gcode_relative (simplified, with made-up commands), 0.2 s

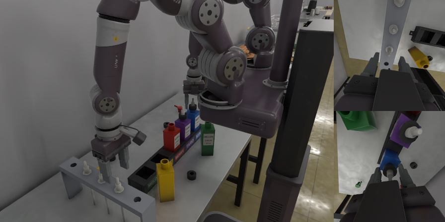R 304 -110 172, 1 1 -100, 83 55 1, 50. L 242 461 229, 1 0 -100, 0 -100 0, 56. Base. Camera -177 809 688, 50 -73 -46, -83 -55 -3

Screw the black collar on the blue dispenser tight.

T1 G91 G1 X0.0 Y0.1 Z-0.7 A-0.1 B0.2 C0.3 S9.8
